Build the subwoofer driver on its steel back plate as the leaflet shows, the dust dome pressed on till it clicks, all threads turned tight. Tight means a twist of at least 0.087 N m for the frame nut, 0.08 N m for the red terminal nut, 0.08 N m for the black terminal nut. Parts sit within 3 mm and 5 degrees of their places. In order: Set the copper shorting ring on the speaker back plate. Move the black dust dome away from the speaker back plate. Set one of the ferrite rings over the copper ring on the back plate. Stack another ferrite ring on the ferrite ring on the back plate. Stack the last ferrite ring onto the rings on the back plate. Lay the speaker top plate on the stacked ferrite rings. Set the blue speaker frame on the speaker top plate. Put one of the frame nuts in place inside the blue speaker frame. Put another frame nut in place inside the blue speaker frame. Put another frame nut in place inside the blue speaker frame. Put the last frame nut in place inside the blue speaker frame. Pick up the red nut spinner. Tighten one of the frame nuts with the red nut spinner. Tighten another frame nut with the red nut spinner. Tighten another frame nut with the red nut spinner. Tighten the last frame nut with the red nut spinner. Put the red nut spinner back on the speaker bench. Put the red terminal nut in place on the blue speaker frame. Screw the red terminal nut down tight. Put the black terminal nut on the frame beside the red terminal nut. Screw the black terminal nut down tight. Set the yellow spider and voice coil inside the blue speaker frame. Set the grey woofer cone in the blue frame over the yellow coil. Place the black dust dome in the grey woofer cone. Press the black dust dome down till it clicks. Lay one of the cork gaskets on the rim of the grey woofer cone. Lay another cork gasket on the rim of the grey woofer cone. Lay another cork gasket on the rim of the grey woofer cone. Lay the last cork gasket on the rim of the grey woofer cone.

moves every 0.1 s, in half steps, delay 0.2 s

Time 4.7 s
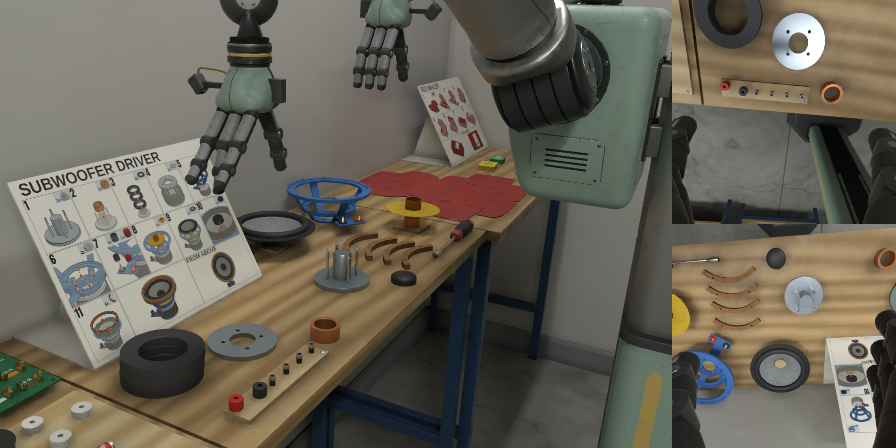C519 R524538552500600501453501412126t500425645i523574647m500574647r477574647e587457595 L471563472500600501545499589126t500576645i523399631m500426647r477399631e511472408

L499494477503476501500e513502481
L499496473505472503500e515506476
L500498468504468501500e518510471
L501498466506464500500e517514469
L501500466506462500500e518516466
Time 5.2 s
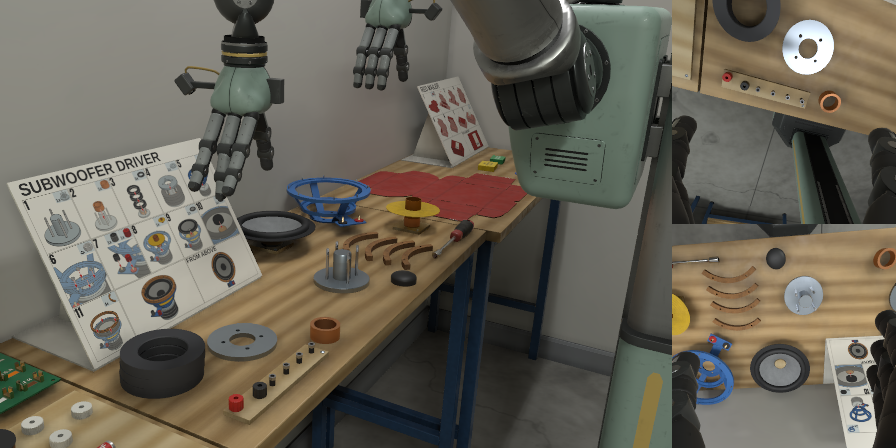C519 R524538552500600501453501412126t500425645i523574647m500574647r477574647e587457596 L469562465498600505523496597126t500576645i523399631m500426647r477399631e515473401

L503504465508458499500e520520466
L505506465509456497500e521524463
L508508468511454494500e521528463
L509514472511450494500e519532462
L511518477512450492500e517538463
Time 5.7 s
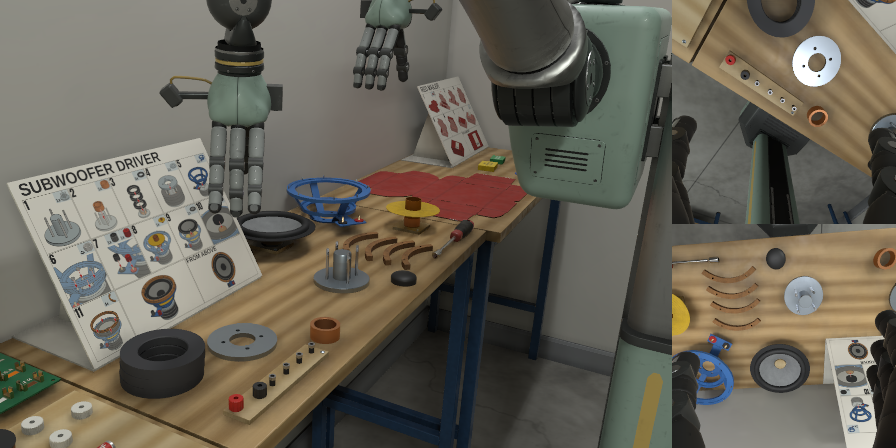C519 R524538552500600501453501412126t500425645i523574647m500574647r477574647e587457596 L469563455497599512484487598126t500576645i523399631m500426647r477399631e522480390

L514520480513450489500e517544463
L517524488514450487500e514548466
L520528496514450485500e510552467
L521530506513452483500
L522532516514452480500
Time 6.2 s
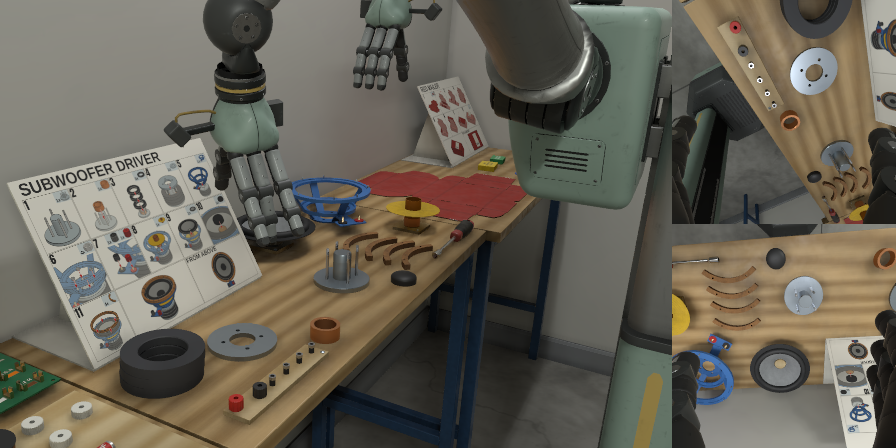C519 R524538552500600501453501412126t500425645i523574647m500574647r477574647e587457596 L472570450499597525438480576126t500576645i523399631m500426647r477399631e526493379

L523532524516452478500e496566480
L524532534515454476500e489572485
L527530542513458475500e483566493
L529528549510460473500e477566499
L530526557509462472500e470568506
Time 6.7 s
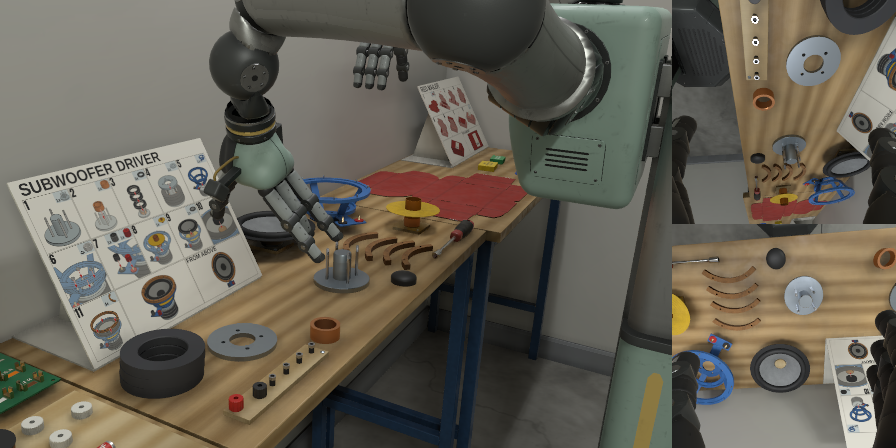C519 R524538552500600501453501412126t500425645i523574647m500574647r477574647e587457596 L477579456505592539408488538126t500576645i523399631m500426647r477399631e525510374

L530522564507466470500e463560515
L533518567505470471500e456552521
L535514566501472472500e460548524
L536510568497474473500e453540531
Re494498500 L536508564495476474500e451530536
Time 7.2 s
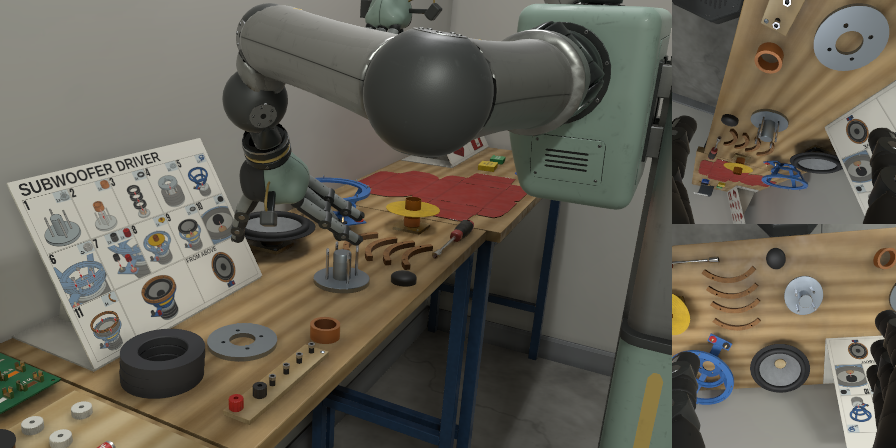C519 R524538552500600501453501412126t500425645i523574647m500574647r477574647e587457596 L486585473515586548401514506126t500576645i523399631m500426647r477399631e516525378

L536506564492476475500e450522540
L536504557489478479500e449514543
L535500554487480481500e450500544
L534500545483480482500e451494548
L534500539480480486500e456488551
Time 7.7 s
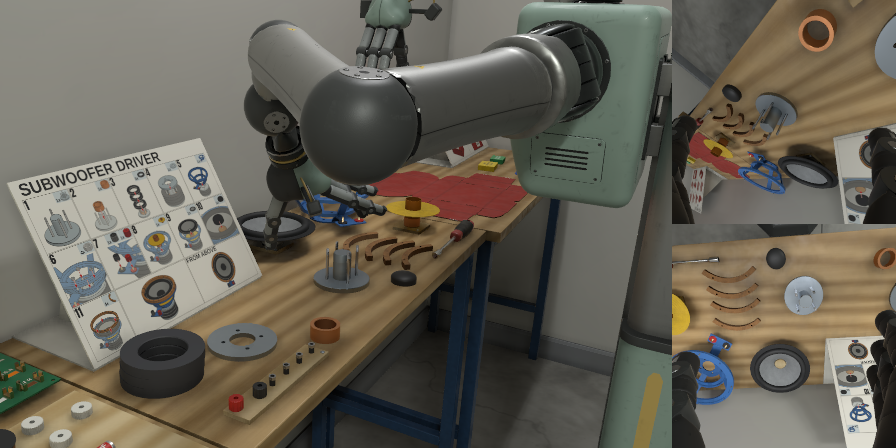C519 R524538552500600501453501412126t500425645i523574647m500574647r477574647e587457596 L495588490525585547409536482126t500576645i523399631m500426647r477399631e503530389

L530502532480480490500e457478548
L525502525478480492500e462474549
L521502518477480495500e463468546
L516502511477480499500e469460546
L513500506477478501500e474460542
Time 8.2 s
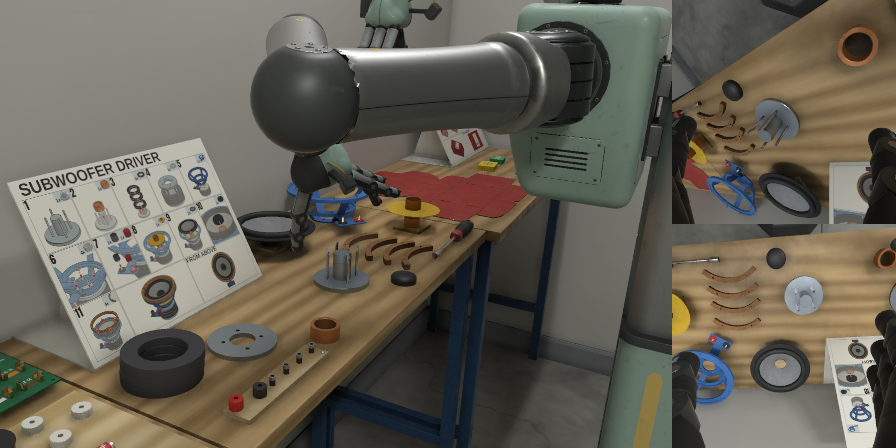C519 R524538552500600501453501412126t500425645i523574647m500574647r477574647e587457596 L503589499527590535419541458126t500576645i523399631m500426647r477399631e491524402

L509500501478478503500e479456539
L503500497479478505500e484456539
L500500494479478507500e487456536
L497500491482478508500e493456534
L494498487482478510500e495456529
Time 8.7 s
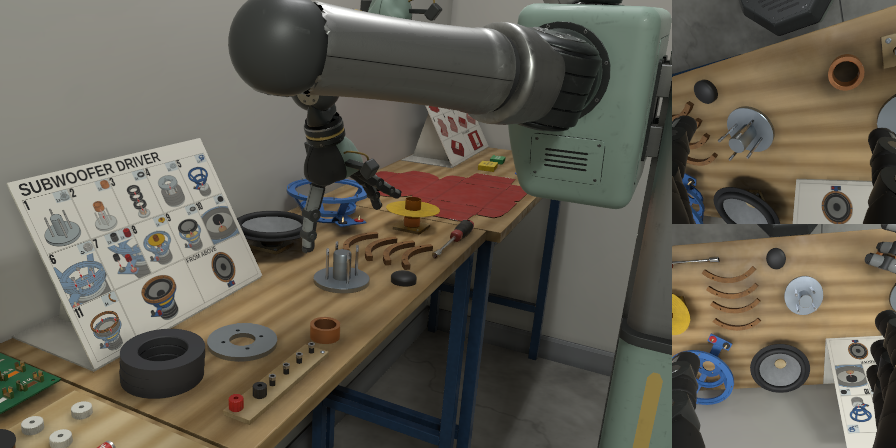C519 R524538552500600501453501412126t500425645i523574647m500574647r477574647e587457596 L505590499519596520430528435126t500576645i523399631m500426647r477399631e487512413

L493496485484480510500e499458528
L493496485486482509500e500462525
L491496486488484508500e502466525
L489496487489484510500e502466518
L491494486491486510500e504472518
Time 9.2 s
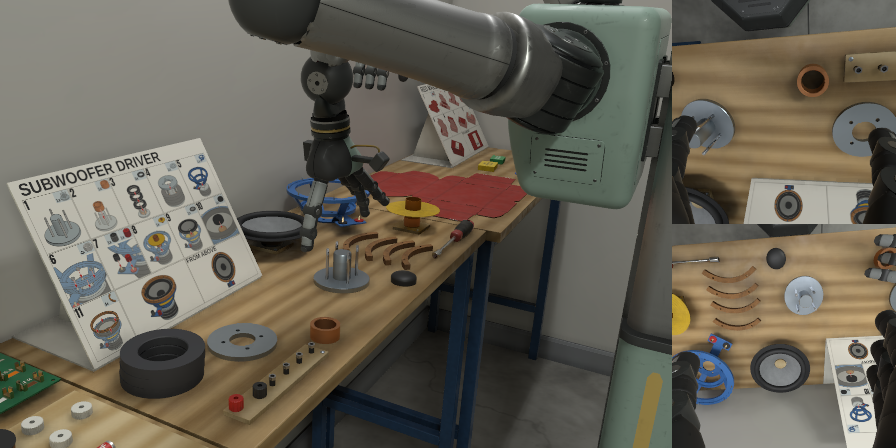C519 R524538552500600501453501412126t500425645i523574647m500574647r477574647e587457596 L502590495509599508442512419126t500576645i523399631m500426647r477399631e487501420

L494494487492488507500e503478514
L494496489494490506500e504478511
L496496493496492506500
L499496496497496503500
R503498501 L501496497498498501500
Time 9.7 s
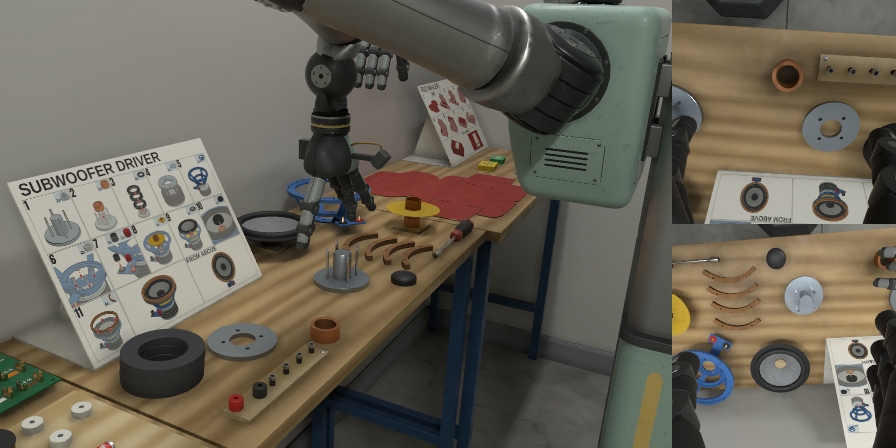C519 R524538552500600501453501412126t500425645i523574647m500574647r477574647e587457596 L499589492501600501452501412126t500576645i523399631m500426647r477399631e488494423

L502498499
hold
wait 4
L504496501
hold
L504498501
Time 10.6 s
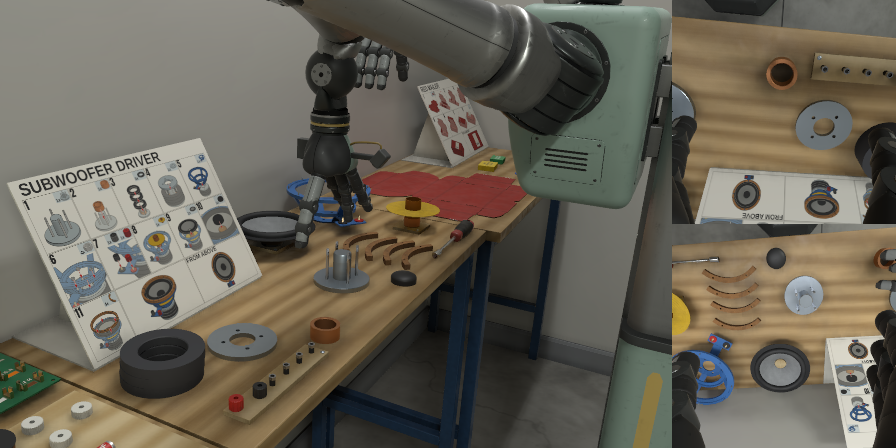C519 R524538552500600501453501412126t500425645i523574647m500574647r477574647e587457596 L498589491501600500453500412126t500576645i523399631m500426647r477399631e488494423

hold
hold
R498508526t500502500i500498500m500498500r500498500 L503510501501502502500t500498500i500498498m500503500r500498498
R494518553t500506500i500494500m500494500r500494500 L503520501500506500500t500494500m500506500
R488530576t500509500i500491500m500491500r500491500 L503524501500508500500t500491500m500509500
R485538592500498500500t500510500i500490500m500490500r500490500 L503524501500508500500t500490500m500510500
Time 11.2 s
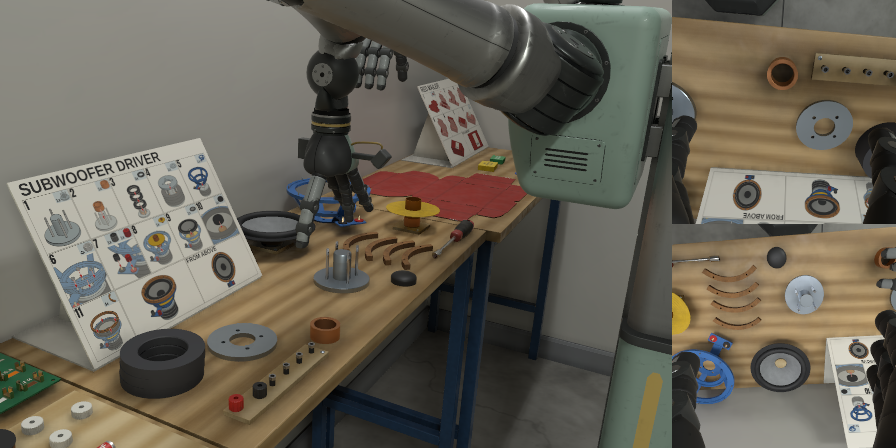C519 R523539556500600501453501412126t500426645i523572647m500572647r477572647e588458598 L499590491500600500452500412126t500574645i523399631m500428647r477399631e487495424

R485542600t500510500i500490500m500490500r500490500e505522534 L504530501500510500500t500490500m500510500
R486544597501498502500t500508500i500490500m500490500r500490500e504522530 L504534501500514500500t500492500m500510500
R484548596501498502500t500506499i500489499m500489499r500489499e498526530 L502538499500516500500t500493500m500511500
R483550594500496500500t500506499i500489499m500489499r500489499 L502542499500518500500t500494500m500511500
R485556594t500506500i500489500m500489500r500489500 L502542499500518500500t500494499m500511500
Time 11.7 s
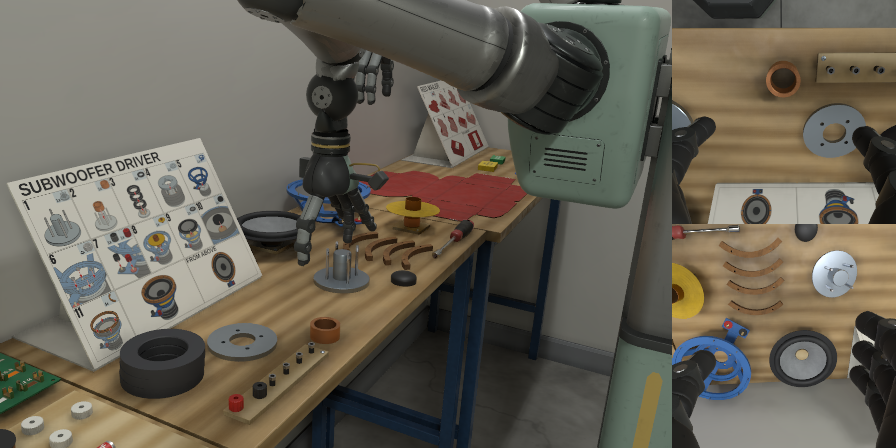C519 R518550581500600500454500411100t500439646i523557647m500557647r477557647e589465608 L499599492500600500443500418100t500561646i523400631m500443647r477400631e485500426

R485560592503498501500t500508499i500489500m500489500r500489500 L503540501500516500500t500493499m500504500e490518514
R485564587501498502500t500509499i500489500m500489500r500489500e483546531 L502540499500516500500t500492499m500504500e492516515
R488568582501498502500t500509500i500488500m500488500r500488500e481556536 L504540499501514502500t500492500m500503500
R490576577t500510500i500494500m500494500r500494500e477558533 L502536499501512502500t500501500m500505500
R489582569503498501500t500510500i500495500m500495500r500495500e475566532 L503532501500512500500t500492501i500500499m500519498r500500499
